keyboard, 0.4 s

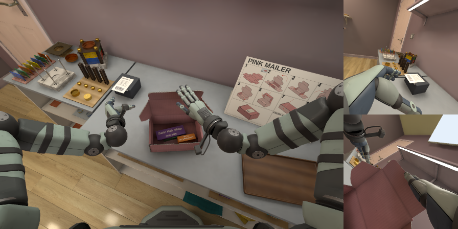R 62 485 365, -28 75 60, -45 -65 61, 29, tips 46 87 62, 23 124 77, 3 133 80, -15 126 77. L -209 525 436, 34 42 85, 93 1 -37, 81, tips 13 11 103, 18 -89 104, 3 -90 105, -10 -90 103. Base. Head 0 54. Camera 711, 0 81 58, 100 0 0

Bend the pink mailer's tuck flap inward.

R> d1 f33 s11 x6 index 0 -3 4 middle 0 -1 0 ring -1 -1 2 L> f1 w1
